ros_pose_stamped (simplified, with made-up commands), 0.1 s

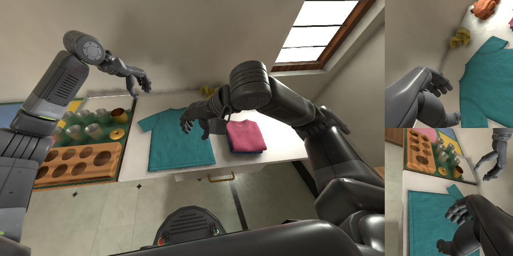R 342 -59 1043, 0 -1 -100, 61 80 -1, 44, tips 15 17 124, 21 76 125, 4 76 125, -12 77 122, -27 79 109. L 571 133 1056, 0 0 -100, -74 68 0, 44, tips 15 -17 124, 21 -76 125, 4 -76 125, -12 -77 122, -27 -79 109. Base. Head -8 48. Camera 90 -11 1378, 63 -9 -77, -14 -99 1
right_pose: {position: {x: 0.3418, y: -0.0587, z: 1.0433}, orientation: {x: -0.320, y: -0.948, z: 0.004, w: 0.001}}
right_gripper: {position: 0.0437}
right_thumb: {thumb_x: 0.0151, thumb_y: 0.0174, thumb_z: 0.1243}
right_index: {index_x: 0.0210, index_y: 0.0759, index_z: 0.1254}
right_middle: {middle_x: 0.0041, middle_y: 0.0763, middle_z: 0.1251}
right_ring: {ring_x: -0.0124, ring_y: 0.0773, ring_z: 0.1217}
right_little: {little_x: -0.0273, little_y: 0.0790, little_z: 0.1091}
left_pose: {position: {x: 0.5706, y: 0.1330, z: 1.0560}, orientation: {x: 0.402, y: -0.916, z: 0.000, w: 0.000}}
left_gripper: {position: 0.0438}
left_thumb: {thumb_x: 0.0151, thumb_y: -0.0173, thumb_z: 0.1245}
left_index: {index_x: 0.0209, index_y: -0.0759, index_z: 0.1254}
left_middle: {middle_x: 0.0041, middle_y: -0.0764, middle_z: 0.1251}
left_ring: {ring_x: -0.0124, ring_y: -0.0769, ring_z: 0.1217}
left_little: {little_x: -0.0273, little_y: -0.0792, little_z: 0.1093}
base: {forward: 0.0000, left: 0.0000, turn_left: 0.000}
head: {pan: -0.140, tilt: 0.837}

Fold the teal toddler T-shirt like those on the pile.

right_pose: {position: {x: 0.3413, y: -0.0197, z: 1.0214}, orientation: {x: -0.265, y: -0.964, z: 0.000, w: 0.002}}
right_gripper: {position: 0.0441}
right_thumb: {thumb_x: 0.0152, thumb_y: 0.0171, thumb_z: 0.1244}
right_index: {index_x: 0.0209, index_y: 0.0761, index_z: 0.1246}
right_middle: {middle_x: 0.0041, middle_y: 0.0768, middle_z: 0.1248}
right_ring: {ring_x: -0.0125, ring_y: 0.0771, ring_z: 0.1217}
right_little: {little_x: -0.0272, little_y: 0.0789, little_z: 0.1091}
left_pose: {position: {x: 0.5747, y: 0.1471, z: 1.0327}, orientation: {x: 0.362, y: -0.932, z: 0.000, w: 0.001}}
left_gripper: {position: 0.0435}
left_thumb: {thumb_x: 0.0153, thumb_y: -0.0168, thumb_z: 0.1244}
left_index: {index_x: 0.0209, index_y: -0.0753, index_z: 0.1255}
left_middle: {middle_x: 0.0041, middle_y: -0.0756, middle_z: 0.1253}
left_ring: {ring_x: -0.0124, ring_y: -0.0773, ring_z: 0.1216}
left_little: {little_x: -0.0271, little_y: -0.0791, little_z: 0.1093}
base: {forward: -0.0001, left: -0.0001, turn_left: 0.000}
